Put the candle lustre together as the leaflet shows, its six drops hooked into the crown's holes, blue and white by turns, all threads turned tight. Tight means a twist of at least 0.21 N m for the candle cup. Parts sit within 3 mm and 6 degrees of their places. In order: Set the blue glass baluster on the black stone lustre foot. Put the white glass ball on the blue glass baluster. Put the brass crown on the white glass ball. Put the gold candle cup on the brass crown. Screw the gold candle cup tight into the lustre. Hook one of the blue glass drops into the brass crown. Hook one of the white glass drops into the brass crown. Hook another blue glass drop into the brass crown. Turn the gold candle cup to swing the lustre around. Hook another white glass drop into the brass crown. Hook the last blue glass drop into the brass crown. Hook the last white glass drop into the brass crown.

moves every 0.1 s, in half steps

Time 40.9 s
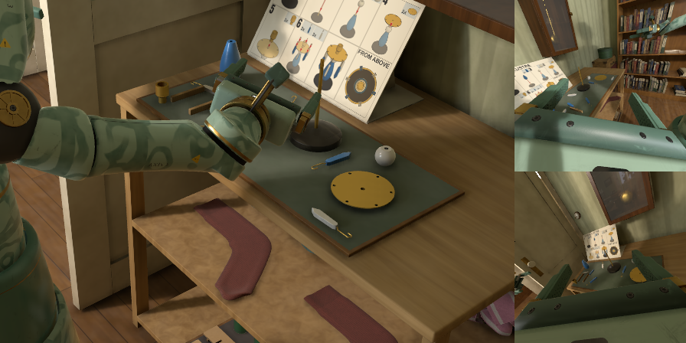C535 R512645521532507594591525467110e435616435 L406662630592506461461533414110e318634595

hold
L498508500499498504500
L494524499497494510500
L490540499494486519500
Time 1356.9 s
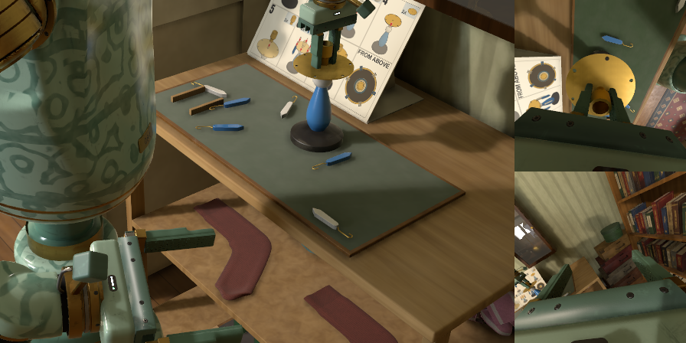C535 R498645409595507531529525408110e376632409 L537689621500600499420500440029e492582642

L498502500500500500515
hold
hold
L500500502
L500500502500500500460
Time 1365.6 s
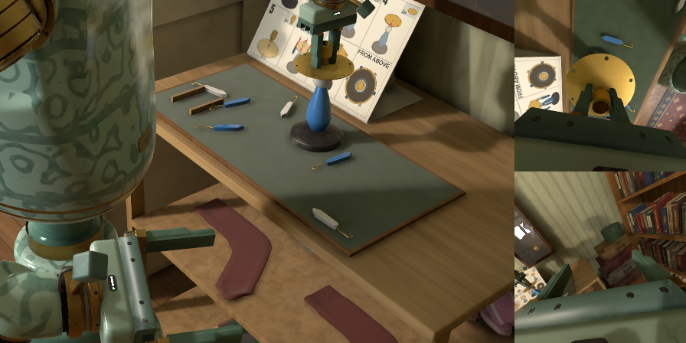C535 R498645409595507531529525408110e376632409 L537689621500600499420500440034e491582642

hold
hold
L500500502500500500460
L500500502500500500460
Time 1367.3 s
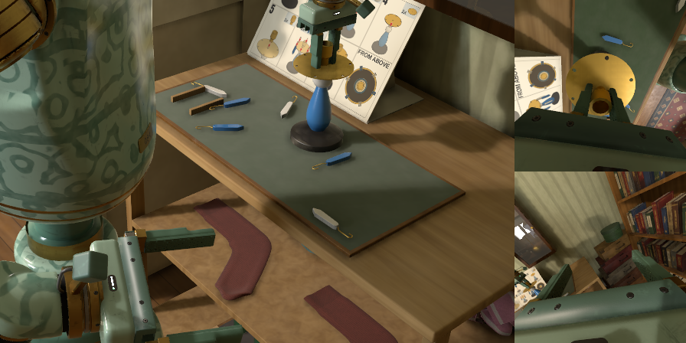C535 R498645409595507531529525408110e376632409 L537689621500600499420500440040e491582642

hold
hold
L500500500500500500460
L500500500500500500460
L500500500500500498460
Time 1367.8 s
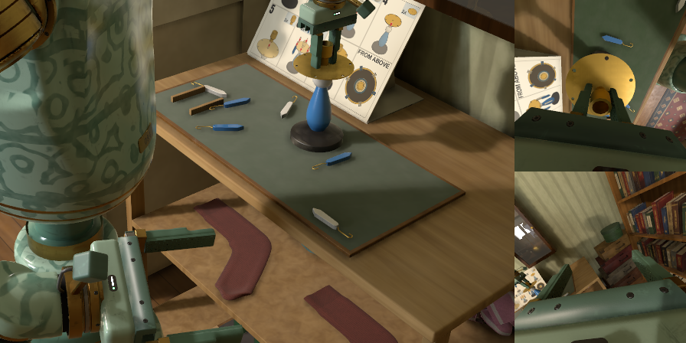C535 R498645409595507531529525408110e376632409 L537689621500600499420500440029e492581642

L500500500500500498490
L500500500500500500490
L500500500500500500490
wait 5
L500502500
hold
hold
L500502500500500500515
hold
L500500500
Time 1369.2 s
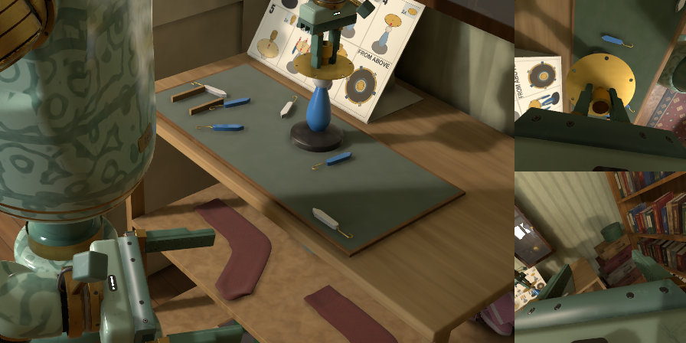C535 R498645409595507531529525408110e376632409 L537689621500600499420500440029e492581642

hold
hold
hold
L498500500500500500460
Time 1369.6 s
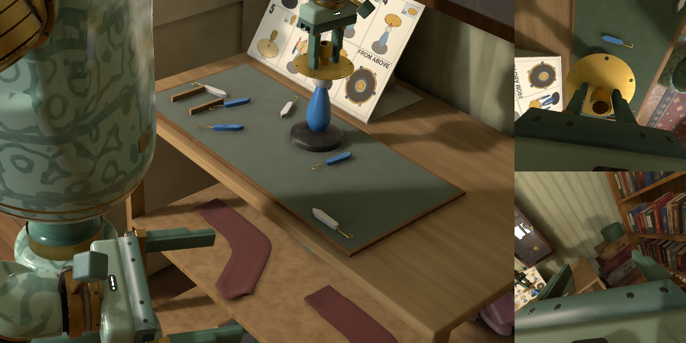C535 R498645409595507531529525408110e376632409 L537689621500600499420500440044e492581642

L498500500500500500460
L500500500500500500460
L500502500498500500490
L500502500498500500490
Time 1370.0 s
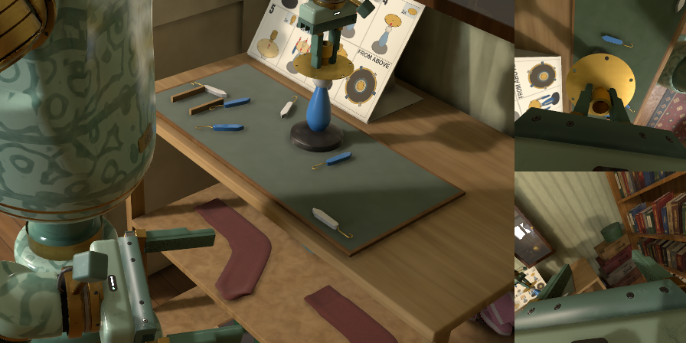C535 R498645409595507531529525408110e376632409 L537689621500600499420500440029e491582642

L500502500500500500490
hold
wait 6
L500502500500500500515
hold
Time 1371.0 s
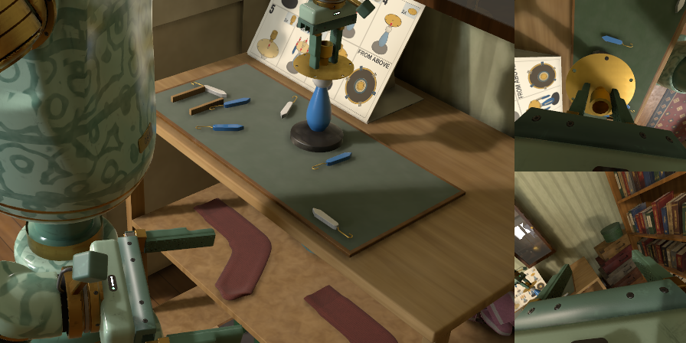C535 R498645409595507531529525408110e376632409 L537689621500600499420500440043e491582642

L500500500
hold
L498500502500500500460
L498500502500500500460
L500500500500500500460
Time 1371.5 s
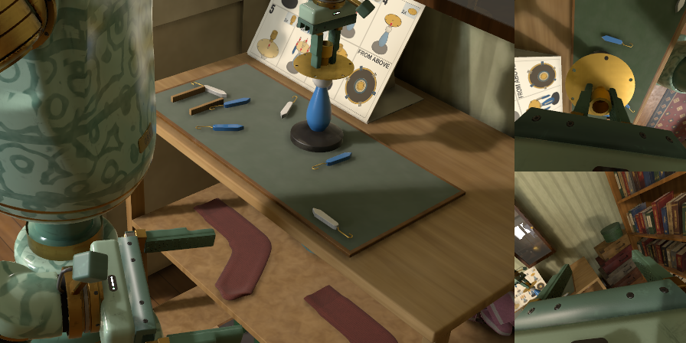C535 R498645409595507531529525408110e376632409 L537689621500600499420500440029e491581642

L500500500500500500490
L500500500500500500490
L500500500500500500490
hold
hold
L500502500
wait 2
L500502500500500500515
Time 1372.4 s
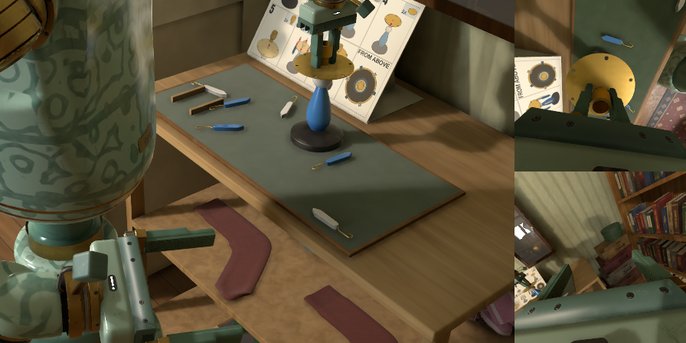C535 R498645409595507531529525408110e376632409 L537689621500600499420500440029e491581642

hold
L500500500
hold
hold
L500500500500500500460
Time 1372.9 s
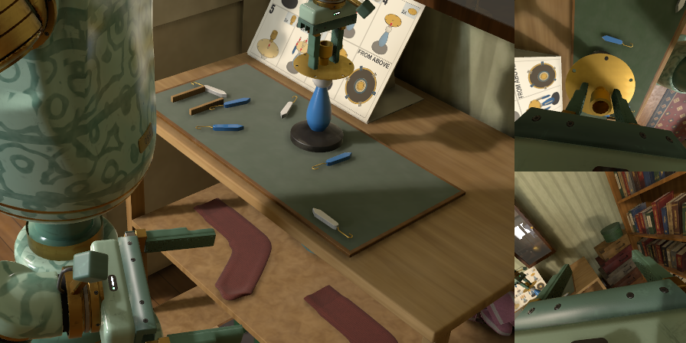C535 R498645409595507531529525408110e376632409 L537689621500600499420500440044e491581642

L500500500500500500460
L500500500500500500467
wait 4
L500502500
hold
hold
L500502500500500500515
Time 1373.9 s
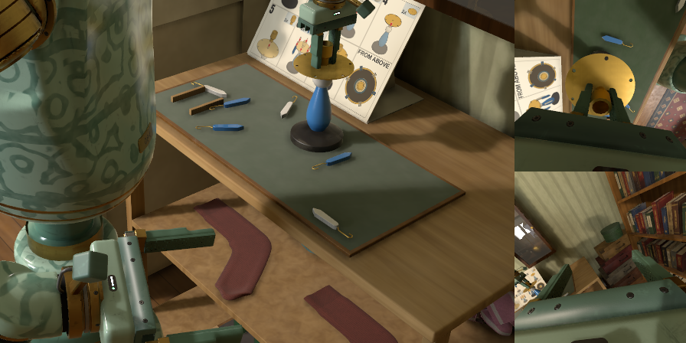C535 R498645409595507531529525408110e376632409 L537689621500600499420500440029e492581642

hold
hold
L498500500
L498500500500500500460
L500500500500500500460
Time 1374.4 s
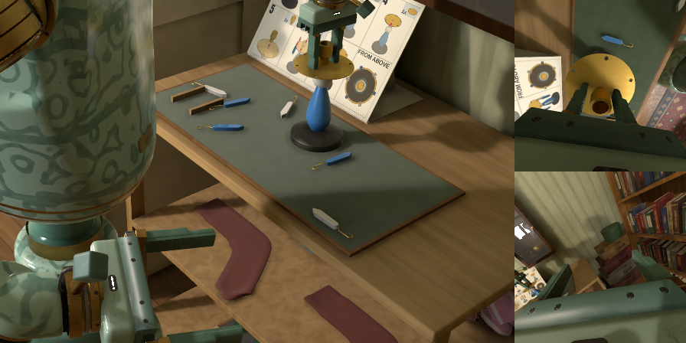C535 R498645409595507531529525408110e376632409 L537689621500600499420500440033e492581642

L500500500500500500467
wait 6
L500502500
hold
hold
L500502500500500500515
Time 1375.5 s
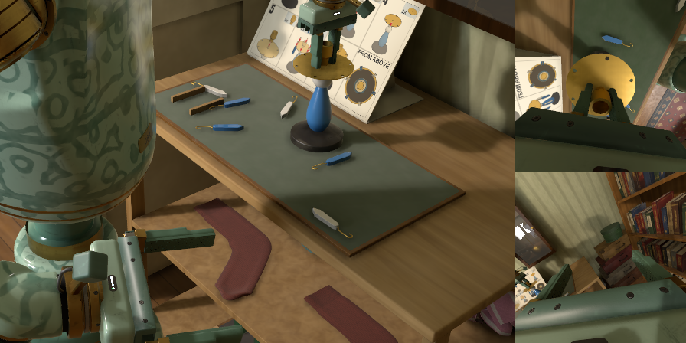C535 R498645409595507531529525408110e376632409 L537689621500600499420500440034e492581642

hold
hold
hold
L498500500498500500460
L498500500498500500460
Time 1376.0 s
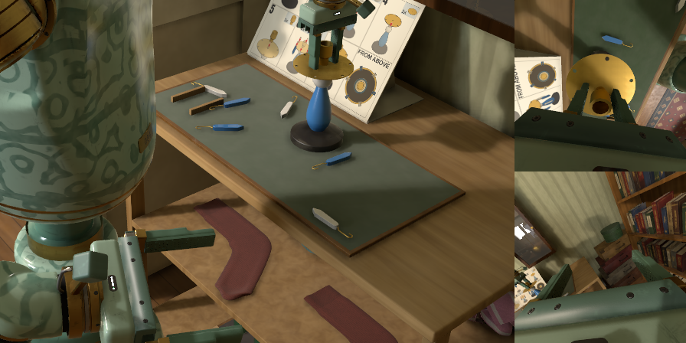C535 R498645409595507531529525408110e376632409 L537689621500600499420499440029e492581642

L500500502500500500471
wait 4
L500502500
hold
hold
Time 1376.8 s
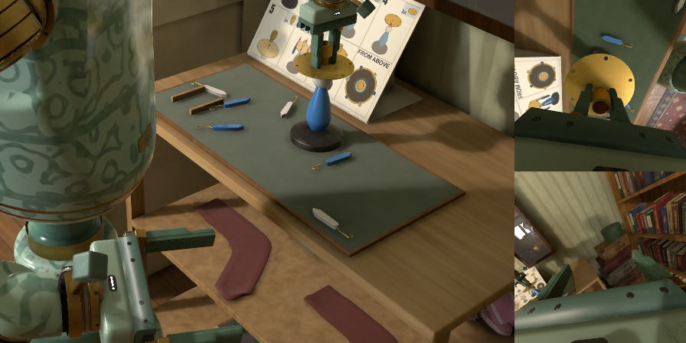C535 R498645409595507531529525408110e376632409 L537689621500600499420499440029e492582642

L498502502500500500515
hold
L500500500
L500500500
hold
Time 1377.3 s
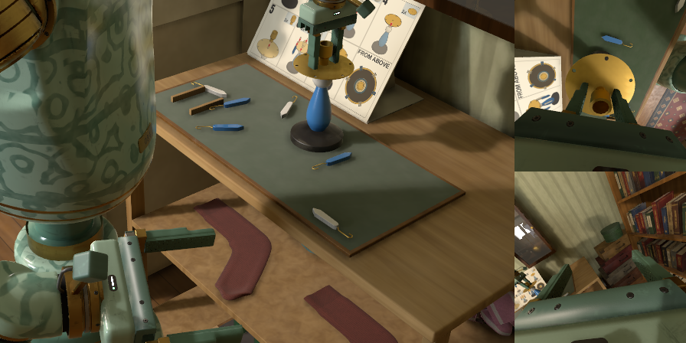C535 R498645409595507531529525408110e376632409 L537689621500600499420499440044e492581642

L500500500500500500460
L500500500500500498460
L500500500500500498460
L500500500500500500490
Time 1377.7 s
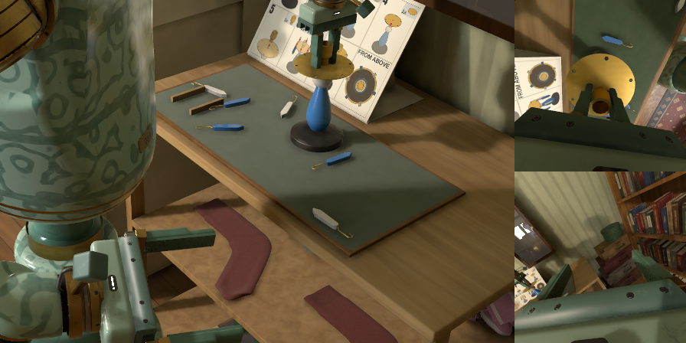C535 R498645409595507531529525408110e376632409 L537689621500600499420500440029e491581642

L500500500500500500490
L500500500500500500490
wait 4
L500502500
hold
hold
L498502500500500500515
hold
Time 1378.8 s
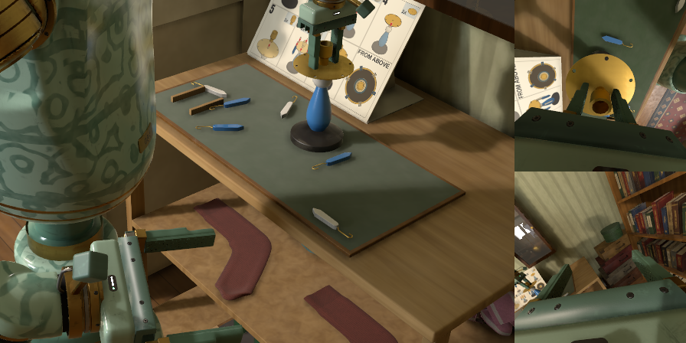C535 R498645409595507531529525408110e376632409 L537689621500600499420500440044e491581642

L498500500
hold
hold
L500500500500500500460
L500500500500500500460
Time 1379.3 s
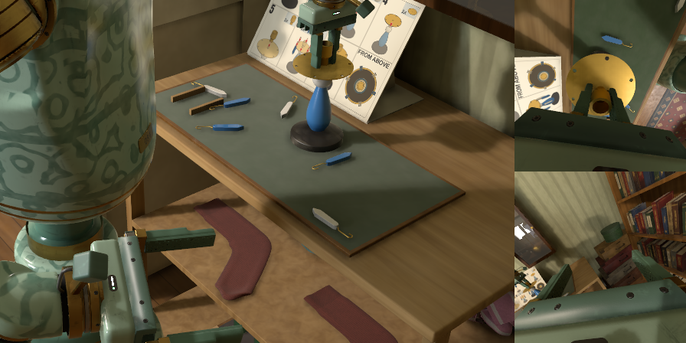C535 R498645409595507531529525408110e376632409 L537689621500600499420500440029e491581642

L500502500500500500471
hold
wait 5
L500502500500500500515
hold
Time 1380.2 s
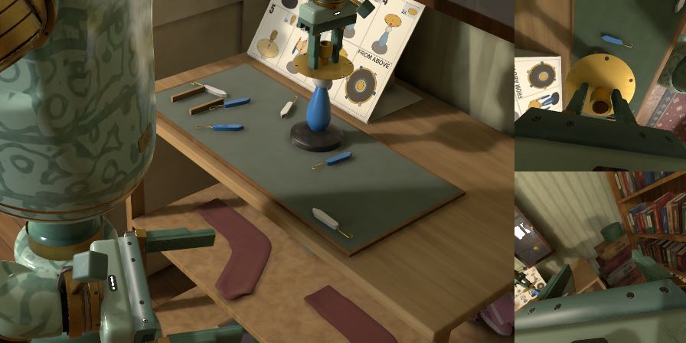C535 R498645409595507531529525408110e376632409 L537689621500600499420499440044e491581642

L500500500
hold
L500500502500500500460
L500500502500500500460
L500500500500500500465
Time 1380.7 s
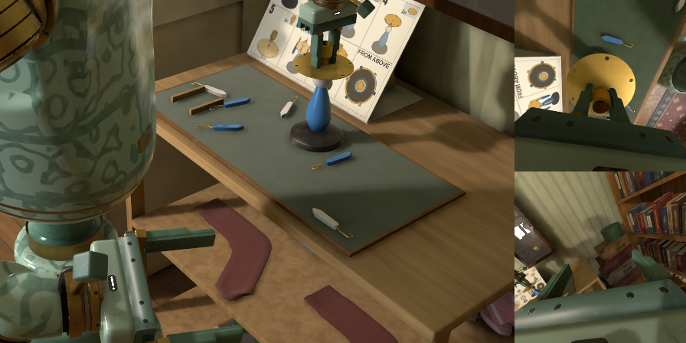C535 R498645409595507531529525408110e376632409 L537689621500600499420500440029e491581642

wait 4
L500502500
hold
hold
L500502500500500500515
L500500500
hold
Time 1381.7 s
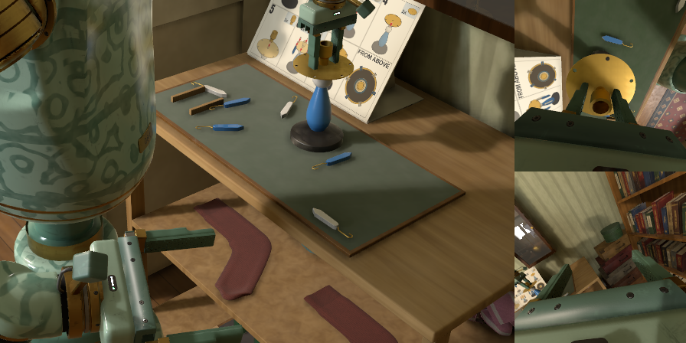C535 R498645409595507531529525408110e376632409 L537689621500600499420500440044e492581642

hold
L498500500500500500460
L498500500500500500460
L500500500500500500461
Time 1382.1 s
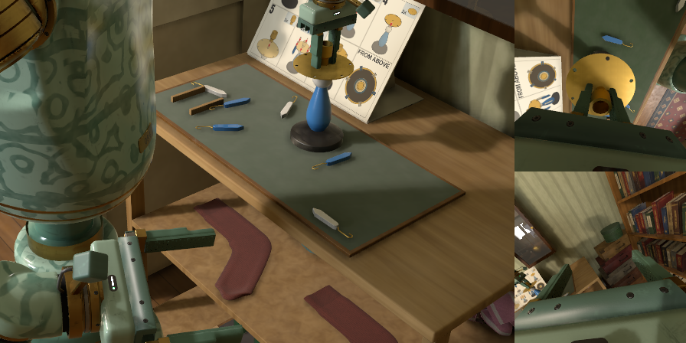C535 R498645409595507531529525408110e376632409 L537689621500600499420500440029e492581642

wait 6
L500502500
hold
hold
L500502500500500500515
hold
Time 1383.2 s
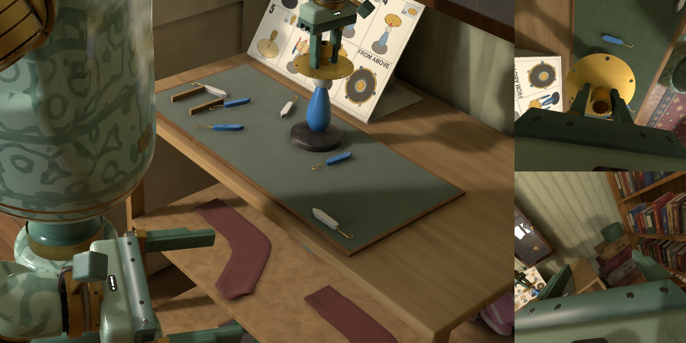C535 R498645409595507531529525408110e376632409 L537689621500600499420500440043e492581642

L500500500
hold
L498500500500500500460
L498500500500500500460
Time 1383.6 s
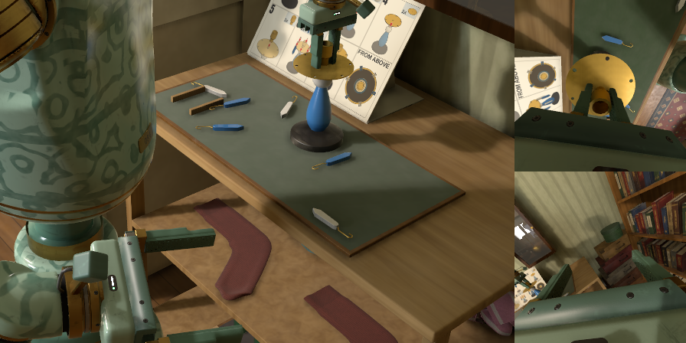C535 R498645409595507531529525408110e376632409 L537689621500600499420500440029e492581642

L500500500500500500471
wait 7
L500502500
hold
hold
L500502500498500500515
hold
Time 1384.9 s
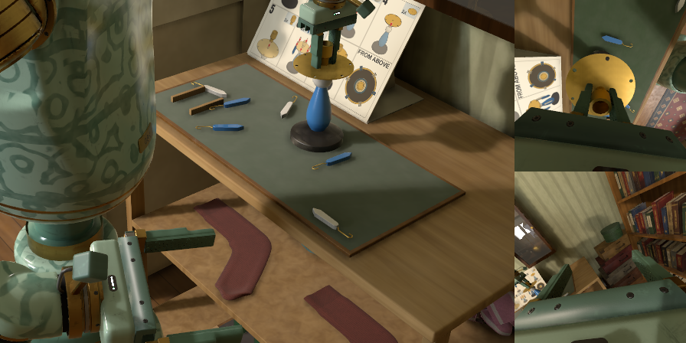C535 R498645409595507531529525408110e376632409 L537689621500600499420499440042e492581642

L498500500
hold
hold
hold
L500500500500500500460
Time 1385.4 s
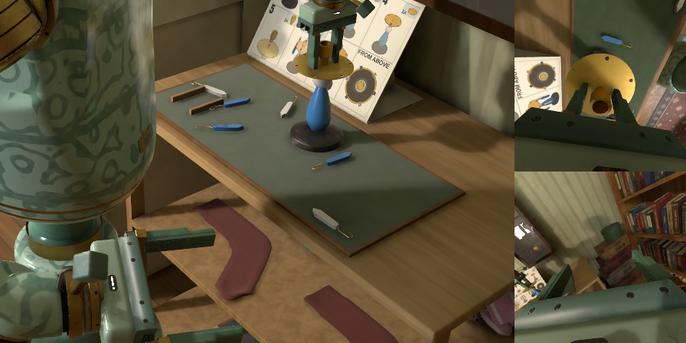C535 R498645409595507531529525408110e376632409 L537689621500600499420499440044e491581642

L500500500500500500460
L500500500500500500468
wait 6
L500502500
hold
hold
L500502500500500500515
